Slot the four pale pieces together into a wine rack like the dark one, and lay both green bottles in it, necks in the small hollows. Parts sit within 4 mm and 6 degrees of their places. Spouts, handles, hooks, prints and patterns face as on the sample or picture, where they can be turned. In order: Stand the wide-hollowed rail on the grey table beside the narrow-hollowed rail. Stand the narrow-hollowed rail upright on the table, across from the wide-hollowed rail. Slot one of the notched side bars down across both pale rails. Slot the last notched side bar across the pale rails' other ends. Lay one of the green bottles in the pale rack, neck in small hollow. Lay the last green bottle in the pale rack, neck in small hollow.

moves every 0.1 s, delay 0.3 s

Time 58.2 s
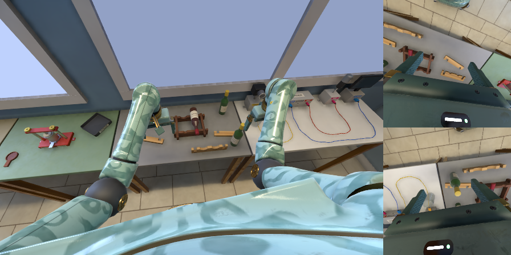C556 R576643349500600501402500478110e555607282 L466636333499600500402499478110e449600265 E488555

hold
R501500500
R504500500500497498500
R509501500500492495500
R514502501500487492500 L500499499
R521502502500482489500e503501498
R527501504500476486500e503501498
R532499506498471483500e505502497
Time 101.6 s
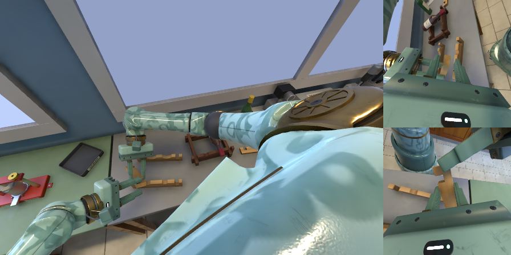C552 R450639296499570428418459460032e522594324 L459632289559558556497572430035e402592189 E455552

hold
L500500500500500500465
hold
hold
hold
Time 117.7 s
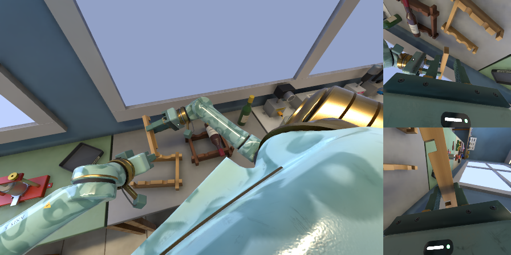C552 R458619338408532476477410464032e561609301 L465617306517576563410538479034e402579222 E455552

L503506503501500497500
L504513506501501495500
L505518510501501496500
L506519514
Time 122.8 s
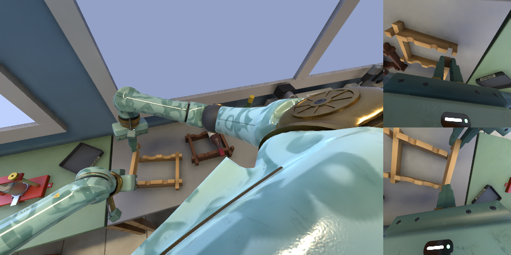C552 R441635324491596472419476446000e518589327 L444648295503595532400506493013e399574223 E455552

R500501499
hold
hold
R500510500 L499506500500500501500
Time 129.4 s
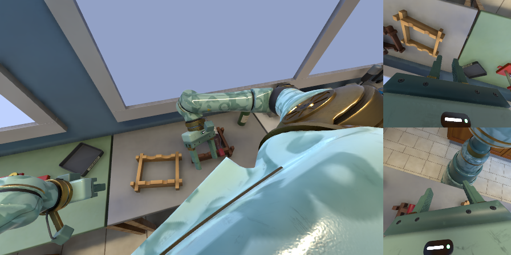C552 R517626307531572438428476435073e570578336 L428622283506593537403514480025e385558203 E455552

R546508514500483490500e505484505 L495494487499503503500
R541512518501483490500e500487506 L495494486498503503500
R536515521502483490500e496493505 L494494487498503503500
R533518522502483490500e494499504 L494494487499503503500
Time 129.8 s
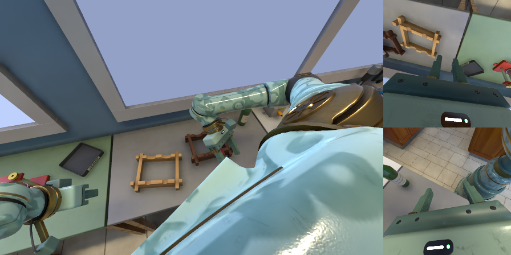C552 R540626310554566448443483420073e579569337 L425620278504593536402510484025e384555199 E455552

R532520524503483490500e492501504 L495495486499503503500
R532520524503483490500e492503503 L496494487498503503500
R533520524503483491500e494505501 L495494488498504504500
R535522523502484491500 L496495488498504504500
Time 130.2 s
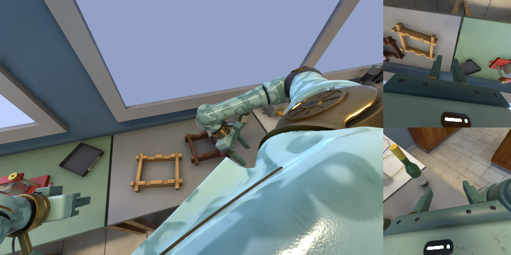C552 R555633319573558464462492408073e578565339 L423617272501594534401506488025e382553195 E455552

R537522522502484491500 L496495488499503503500
R538521518502485492500 L496495489499502502500
R532517512501489494500 L497497493499502501500
R523511506500494496500 L499498497499501501500
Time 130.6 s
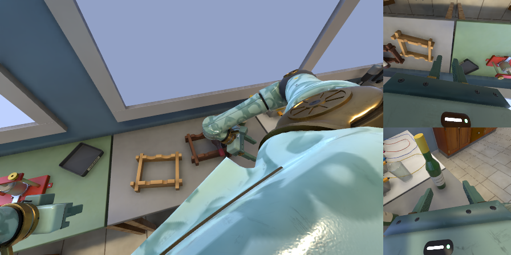C552 R569642329587547485483499401073e576567339 L421615267498595532400501493025e382550191 E455552

R512506502
L500500500
hold
L500500499
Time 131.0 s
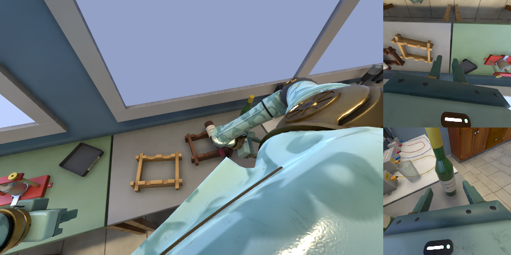C552 R581648334592540497497501400073e578571336 L420614265497595531400499495025e381549188 E455552

hold
hold
R511504499
R521508499
R528511498
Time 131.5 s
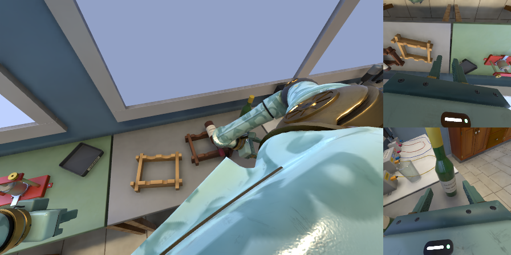C552 R581648334592540497497501400073e578572335 L420614264497595531400499495025e381548188 E455552

R529511498
R526510499
R522509499
R515506499
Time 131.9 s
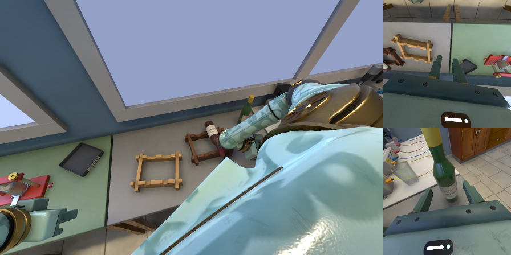C552 R590652334592540497497501400073e581571334 L420614264497595531400499495025e381548188 E455552

R508503499501501500500
R503501500
R501500500500500500500
hold
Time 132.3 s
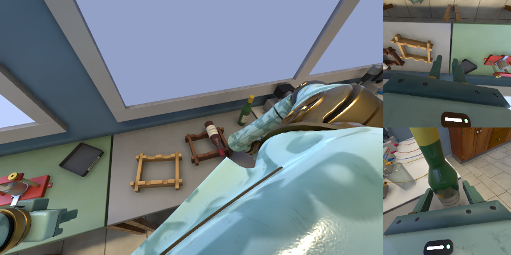C552 R598655333592540497497501400073e584571332 L420614264497595531400499495025e381549188 E455552

R500500499500500500460
R500500500500500500460
R500500500500500500460
R500500500500500500490
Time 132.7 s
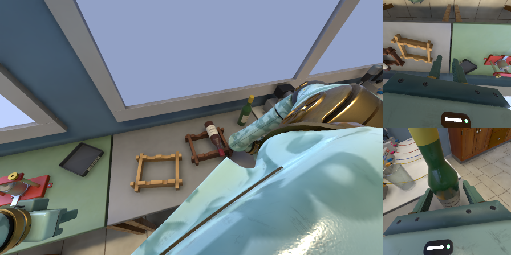C552 R599655333592540497496501400071e585571332 L420614264497595531400499495025e381548188 E455552

R500500500500500500490
R500500500500500500490
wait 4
R500490499
R498480499
R488473495502503502500
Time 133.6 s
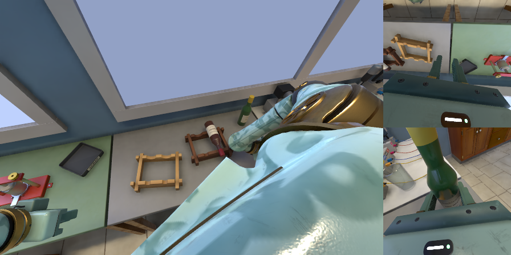C552 R598655334592540497496501400049e585571332 L420614264497595531400499495025e381548189 E455552

R474471490504506505500
R460477485505508508500
R450484481506510510500
R445489479507511511500
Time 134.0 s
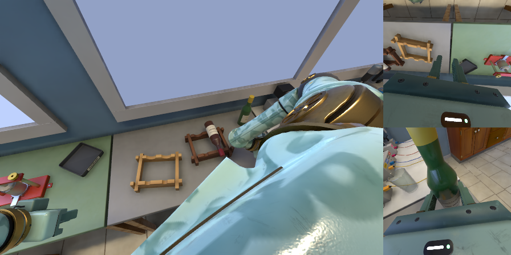C552 R595647332590543496494503400049e587566333 L420614264497595531400498495025e381548188 E455552

R444491480508512511500
R443493481508512512500
R443494483508512513500
R444495484508513513500
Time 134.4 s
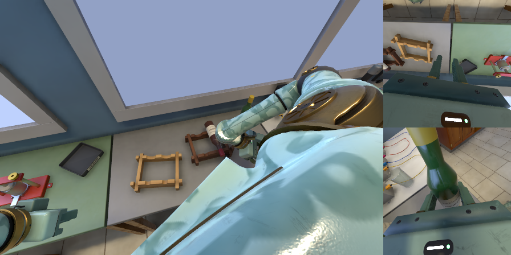C552 R574641324581557488479510403049e585563335 L420614264497595531400498495025e381548188 E455552

R444496486508513513500
R444497487508513513500
R446497489508512513500
R446498490508512514500e482513502
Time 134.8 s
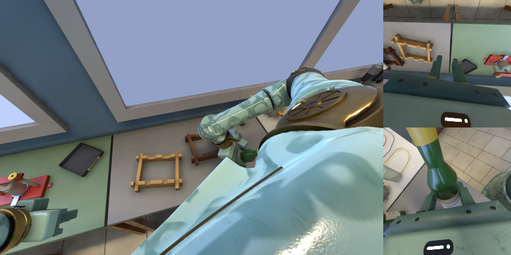C552 R551639317567572483459516410049e579566338 L420614264497595531400498495025e381548188 E455552

R447498491509513514500e482515500
R449499492509513513500e481514500
R449499494508513513500e480512501
R450500496508512514500
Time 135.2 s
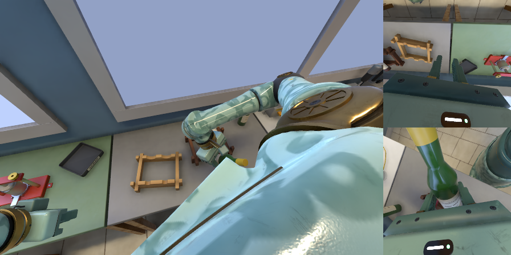C552 R529638312548586482441516421049e571570340 L420614264497595531400498495025e381548188 E455552

R451500497508512514500
R452501499509513514500
R453501501509513514500
R456502503508512514500
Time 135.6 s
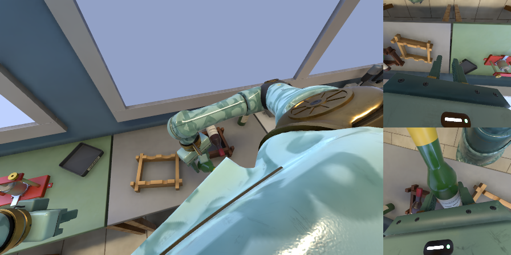C552 R509638310528595486425513435049e562576339 L420614264497595531400499495025e381549188 E455552

R458503505508512514500
R459504508509513514500
R461504509509513514500
R463505511509512514500
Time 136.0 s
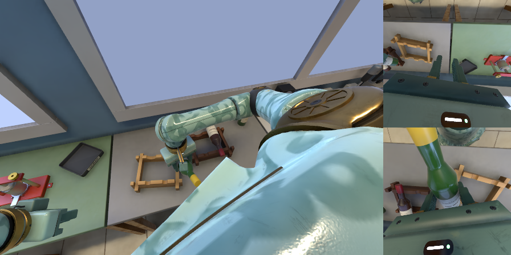C552 R490640311508600494413504450049e555581338 L420614264497595531400499495025e381548188 E455552

R465506512509512514500
R466507513508512514500
R467508514508512514500
R469509514509513514500
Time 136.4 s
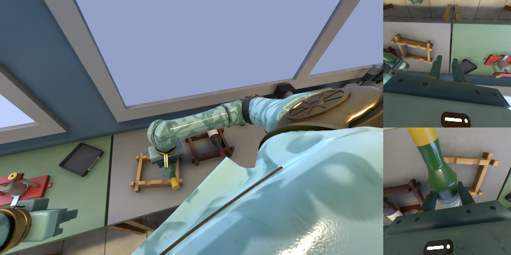C552 R474642315488599507406491466049e550587335 L420614264497595531400499495025e381548188 E455552

R470510513509513514500
R472513512509512513500
R477515511508511512500
R484516507507509510500
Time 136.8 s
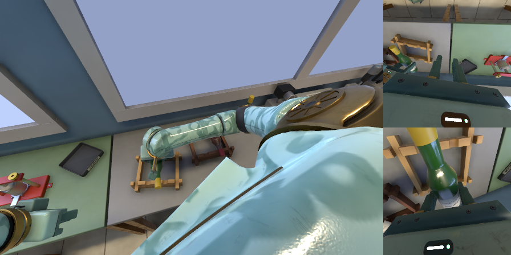C552 R461647321472593522405476482049e546592330 L420614264497595531400499495025e381548188 E455552

R491514504505506508500
R496507501
hold
R500499499
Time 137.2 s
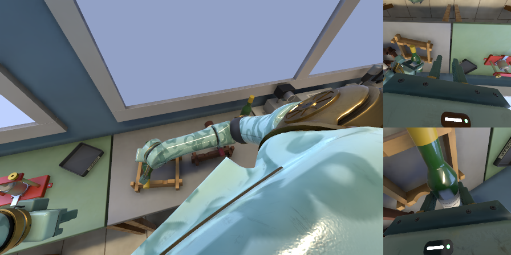C552 R452654325463585536408463493049e543598324 L420614264497595531400499495025e382548188 E455552

hold
R500500499
R499508501
R498516502
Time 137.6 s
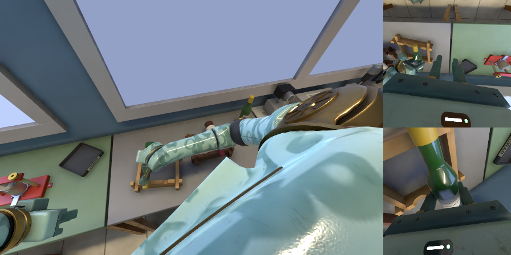C552 R451655325461584538408460493049e543599322 L420614264497595531400499495025e381548188 E455552

R499517502
R500511500
R501505500
hold
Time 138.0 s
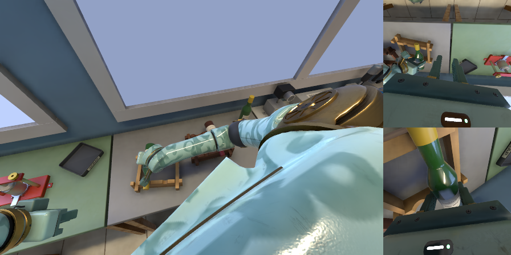C552 R451660326461584538408461493049e542600321 L420614264497595531400499495025e381549188 E455552

R501500500500500500500
hold
hold
R501501500500500500511
hold
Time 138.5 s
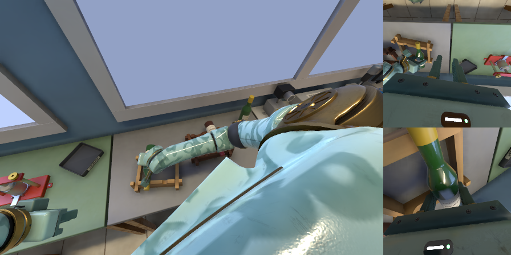C552 R451662326461584537409460493049e542601321 L420614264497595531400499495025e381549189 E455552

hold
hold
R500498499
R503492496
